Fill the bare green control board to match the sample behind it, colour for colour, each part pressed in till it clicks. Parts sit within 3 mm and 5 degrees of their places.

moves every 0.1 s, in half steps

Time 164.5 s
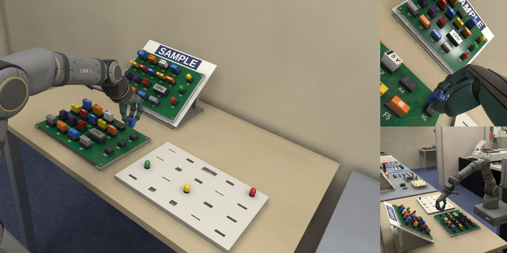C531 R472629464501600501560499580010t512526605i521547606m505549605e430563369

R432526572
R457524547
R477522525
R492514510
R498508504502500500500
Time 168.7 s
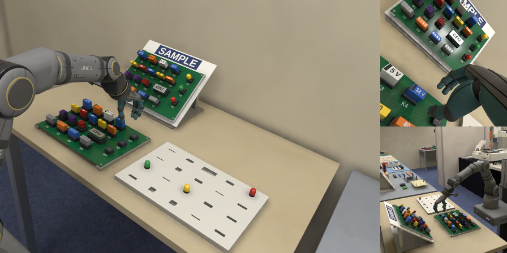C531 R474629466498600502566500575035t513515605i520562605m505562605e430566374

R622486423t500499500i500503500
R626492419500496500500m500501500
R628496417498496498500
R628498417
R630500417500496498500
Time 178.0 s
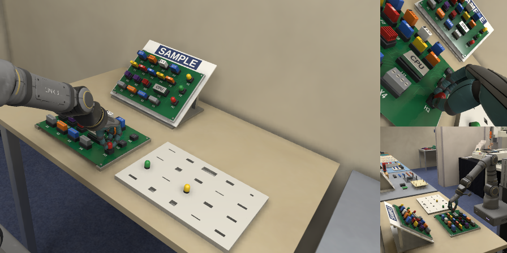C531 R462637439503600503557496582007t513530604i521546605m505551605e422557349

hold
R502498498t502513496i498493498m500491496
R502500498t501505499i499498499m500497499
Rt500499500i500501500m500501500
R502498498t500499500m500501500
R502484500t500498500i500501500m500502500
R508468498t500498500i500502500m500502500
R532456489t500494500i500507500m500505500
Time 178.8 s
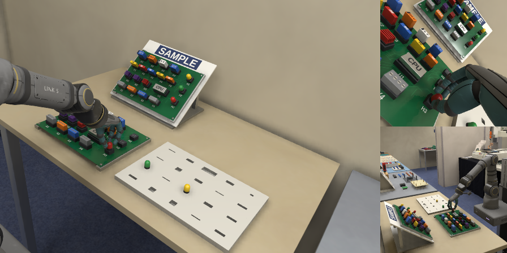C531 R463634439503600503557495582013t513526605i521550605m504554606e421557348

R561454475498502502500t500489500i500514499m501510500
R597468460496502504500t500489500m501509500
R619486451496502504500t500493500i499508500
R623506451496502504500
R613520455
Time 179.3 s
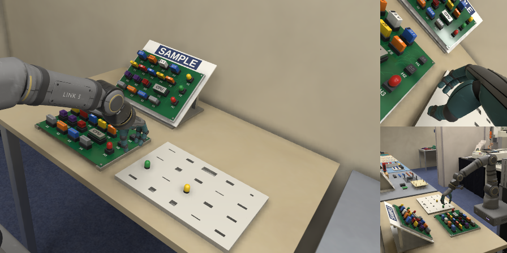C531 R482630431501600501558499581035t513516605i520563605m505563606e423557348

R585524466498502502500
R557524477
R530518487
hold
hold
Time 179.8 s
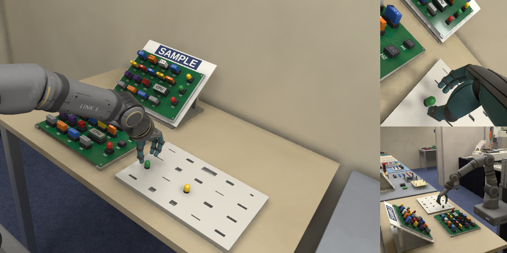C531 R491634427500600500559500581036t513515605i520563605m505563606e428558351

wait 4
R500500502
R498500502
hold
hold
hold
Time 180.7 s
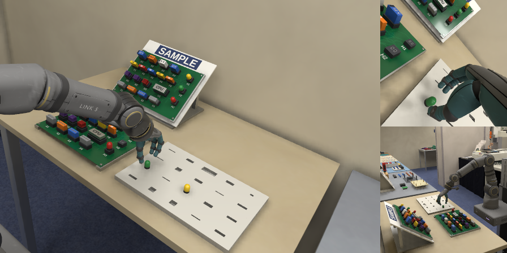C531 R491634427500600500559500581036t513515605i520563605m505563606e428558351

hold
R502516500t500506500i500495500m500494500
R502530498
R502536498t500506500i500495500m500494500
R502532500t500505500i500495500m500494500
R502520500t500505500i500495500m500494500
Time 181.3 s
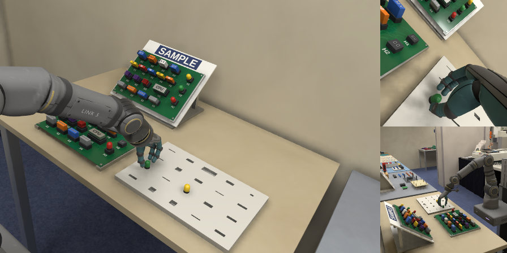C531 R491638427500600500559500581023t513522605i520557605m505556606e429558352

Rt500504500i500495500m500494500
Rt500504500i500495500m500494500
Rt500505500i500495500m500494500
Rt500505500i500495500m500494499
Rt500500499i500495500m500499499
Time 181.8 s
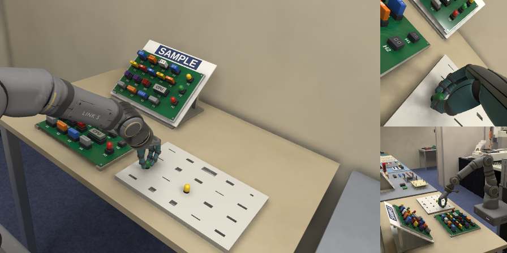C531 R491640427500600500559500581011t513526605i520550606m506549606e430558353

Rt500505498i500498499m500496498
Rt501513496i499496498m499493497
R500490500t502520494i498494497m499490496
R498478502t501516495i499494498m499492497
R490458512t501514496
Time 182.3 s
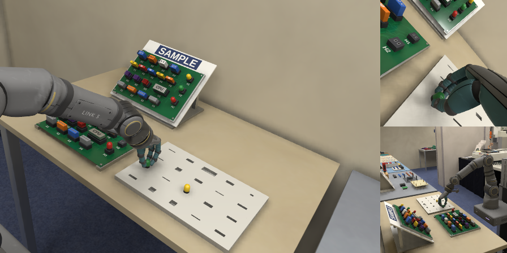C531 R491639427500600500559500581008t513528604i520550605m505548606e429558352

R477442525m500492496
R455440549
R434450569
R420470584502500498500
R414490590504500498500
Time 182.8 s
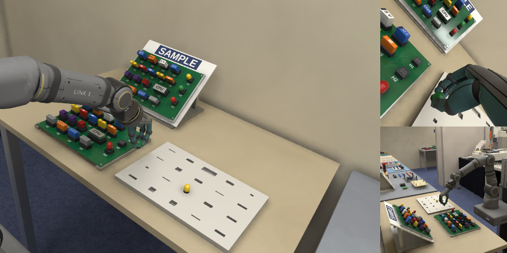C531 R482629437501600500559499581008t514528605i521549605m505548606e426558352

R422512580504500498500t500515495i498493497
R437526565504500498500t500516494i498492497m500491496
R459530541t500518493i498491496m499491495
R479524524t500519493m499490495
R492516508t500513496i498493498m499493497
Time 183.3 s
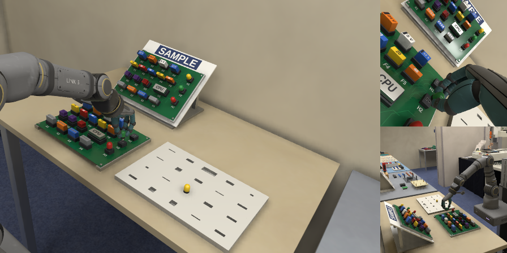C531 R470633449502600502559497581008t513528604i520549605m505548606e427559357

R500508502
hold
hold
hold
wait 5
R504500498500498500500
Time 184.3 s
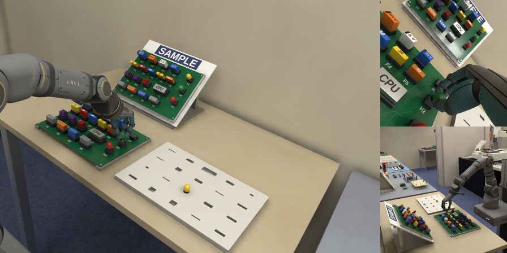C531 R470634449502600502559497581008t513528605i520550605m505548606e427559358

hold
R504506500
R502510500t499514495
R502516500
R502520500
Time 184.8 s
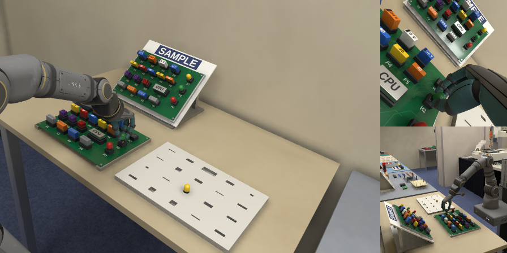C531 R470635449502600503558497581008t513528604i520549605m505548606e428559358

R502524500t500514495m500492496
R502528500t501516495i499491497m500491496
Rt501518493i499491496m500491495
Rt501519493i498491496
R500506500t502519493m500491496
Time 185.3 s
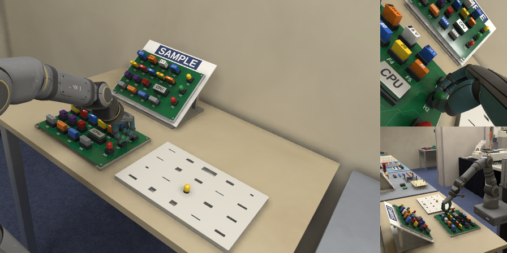C531 R470637449502600503558496581007t512528604i520549605m505548605e428559359

R500492498
R502490500
hold
Rt502516494i498491497
Rt502518493i498490496m499490495
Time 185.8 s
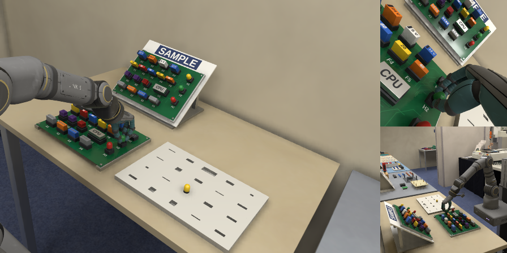C531 R470637449502600502558497581008t512528604i520550605m506548606e428559359

hold
hold
R500496500t501510497i499495498m500495498
Rt500499500i500501500m501500500
Rm500501500
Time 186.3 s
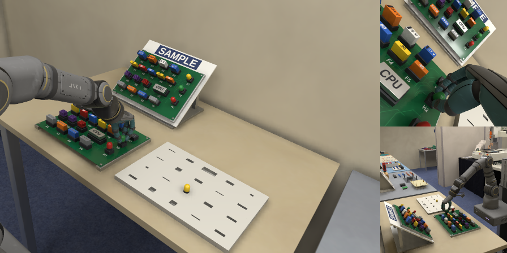C531 R470637449502600503558497581011t512527605i520551605m505549606e428559359

R502496498t500499500i500502500m500502500
R500486498t500499500i500502500m500502500
R504472496t500498500i500503500m500503500
R524460481t500492500i500508500m500510499
R549458459t501489500i500511500m500513499
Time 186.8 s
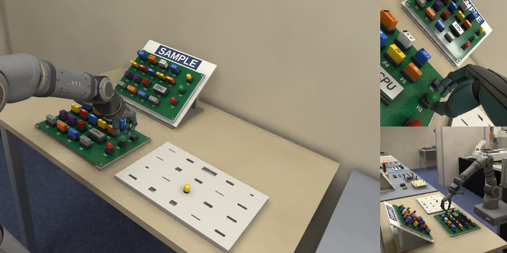C531 R472632448502600503558497581022t512522605i520557605m505556606e427559357

R575466436
R592478420498500502500
R604488410
R608496406
R610500406
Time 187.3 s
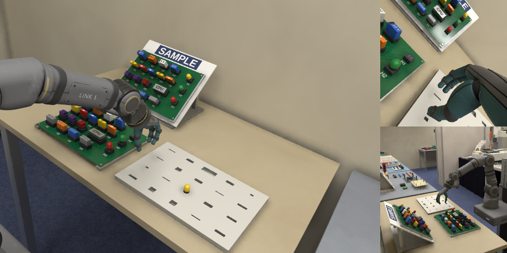C531 R490629431501600502558498581037t513515605i520564605m505564605e428558352

R610504406498500500500
R610510406
R610514406
R600518414498500502500
R590518424
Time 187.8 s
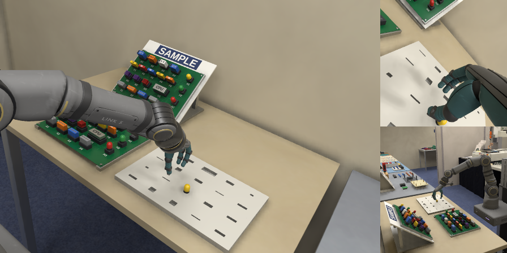C531 R511631413500600501558499581037t513515605i520564605m505564605e434559352

R565520443
R545518461
R524514479
hold
hold
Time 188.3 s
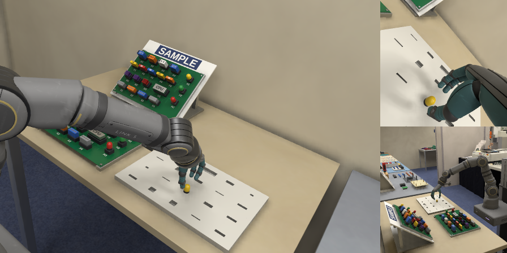C531 R519634407500600501558500581037t513515605i520564605m505564605e439561352

hold
hold
R500514502t500504500i500497500m500497500
R498528502498502500500t500506500i500495500m500495500
R498536502i500495500m500495500
R498532500t500505500i500495500m500495500
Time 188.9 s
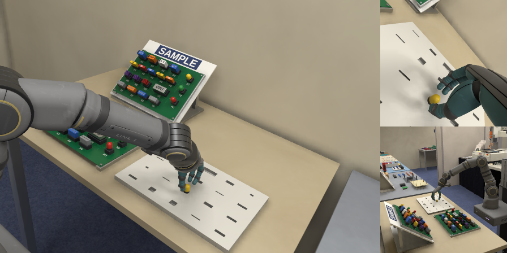C531 R519638407500600500559500581027t513520605i520559605m505559605e440561353

R500522500t500504500i500495500m500495500
Rt500504500i500495500m500495500
Rt500504500i500495500m500495500
Rt500504500i500495500m500495500
Rt500505500i500495500m500495500
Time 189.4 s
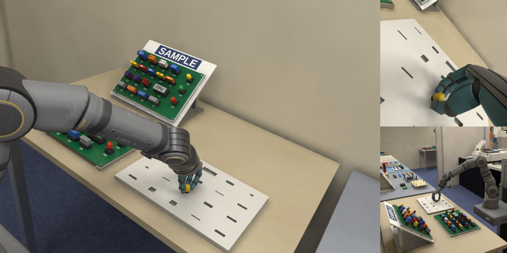C531 R519640407500600500559500581014t513526605i520552605m505552606e441561353

Rt500505500i500495500m500494500
Rt500501500i500494500m500494500
R502498500t500505498i499498499m500498498
R500490500t501513496i499496498m500496497
R498478502t502521492i498493496m499493495
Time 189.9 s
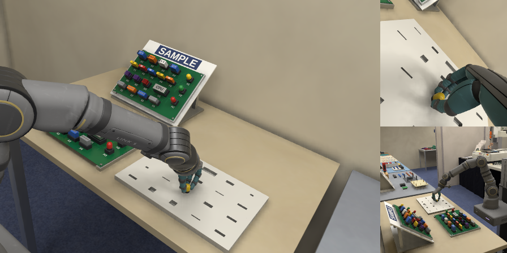C531 R519639407500600500559500581009t513528604i520549605m506550605e441561353

R488462518m499492496
R473450537i498491497m499491496
R451450563
R434456583502500498500
R424468598t501517494i498490496m500490496
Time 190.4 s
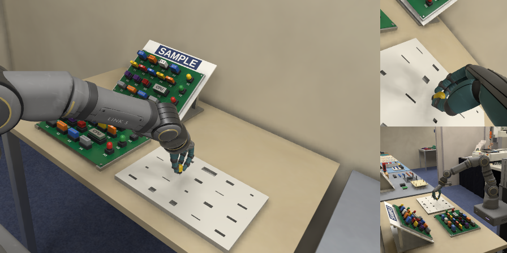C531 R511630417500600500559500581008t514529604i520549605m505550605e436560353

R418478604
R416484608
R416490608502500498500
R416496608
R414500608504500498500
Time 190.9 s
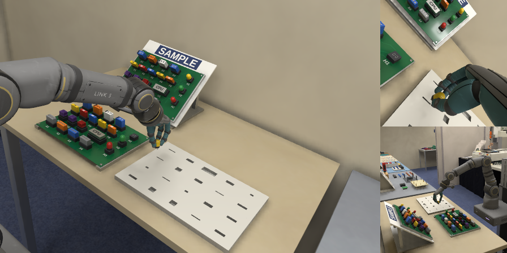C531 R494628438502600501559499581008t513529604i520549605m505549605e432560357

R414506608
R416512606
R426518594
R440524577504500500500
R461526549
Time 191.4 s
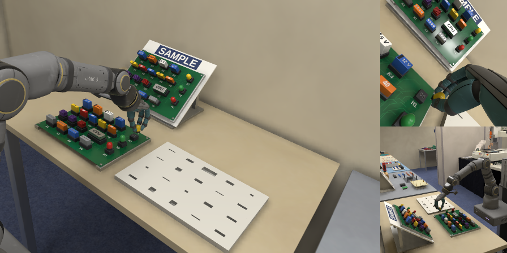C531 R479631457502600502559497581008t513529604i520549605m505549605e431562366

R479524526
hold
hold
hold
hold
R502502500498500500500
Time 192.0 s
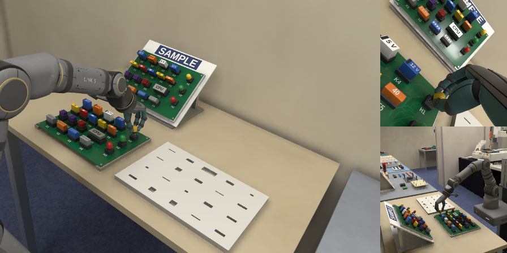C531 R477634459502600503559496581008t513529604i520549605m505549605e431563368

R502502500496502500500
R502506500
R502510498
R502516498
R500520498
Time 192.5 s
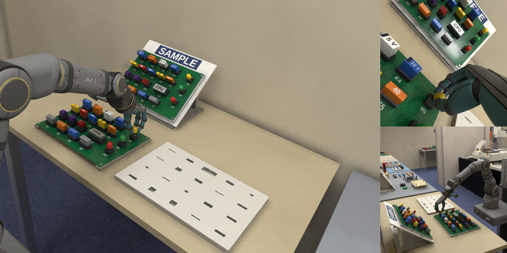C531 R478635459502600502560498580008t513529604i520548605m505549605e431563369

R500524500
R502528500t500518493i498492497
R502528500
hold
R502510500
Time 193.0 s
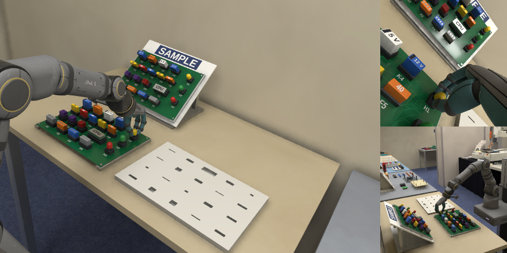C531 R477637459502600502560497580008t513528604i520548605m505549605e431564370

R502496498
hold
R502496498
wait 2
R502500500t501514495i499494498m500493497
Rt500505499i500498499m500498499
Rt500499500i500501500m500501500
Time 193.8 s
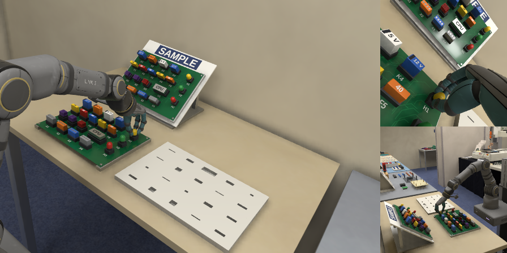C531 R478637459502600501560498580010t513527605i520549605m505550606e431564369

R502498500t500499500i500501500m500501500
R502486500t500498500i500502500m500502500
R502468498t500498500i500502500m500502500
R502440490t500495500i500506500m500507500
R505416476t500490500i500511500m500511500
R509402450t500486500i500516500m500515500
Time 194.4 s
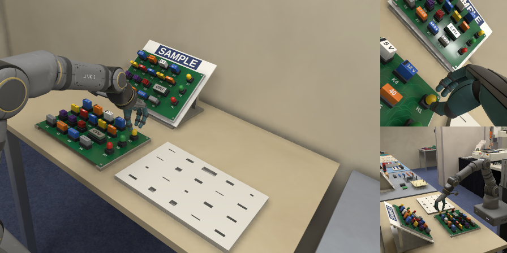C531 R478629458502600501560498580023t513521605i520556605m505557606e430562367

R514400422t500483500i500518500m500517500
R516410398t500485500i500515500m500515500
R521422384
R521436378
R521446382
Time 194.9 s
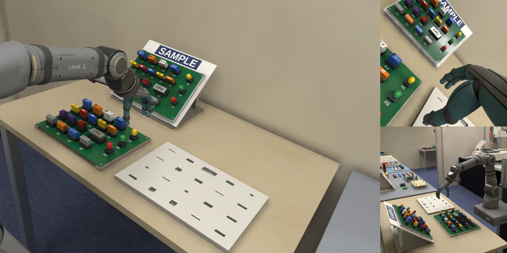C531 R480613442502600502560497580060t513503605i520575605m505576606e424557350

R518460398
R516472422
R509486452
hold
R502498490
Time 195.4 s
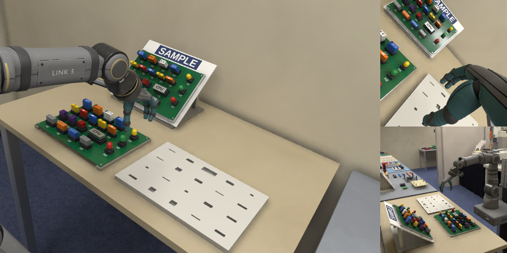C531 R483606425502600502560497580062t513502605i520576605m505576606e420557340

hold
hold
R502500500
hold
hold
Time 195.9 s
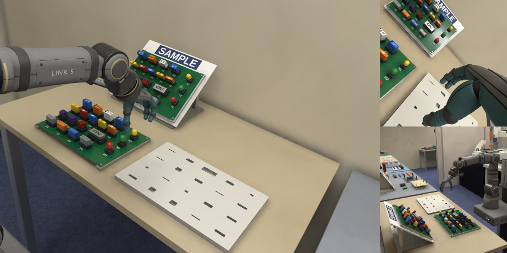C531 R483606424502600501560498580062t513502605i520576605m505576606e419557340

hold
hold
hold
hold
hold
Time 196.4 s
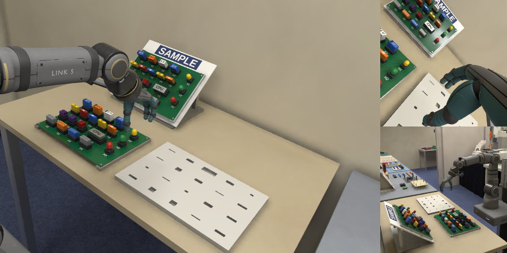C531 R483606424502600501560498580062t513502605i520576605m505576606e419557340

done
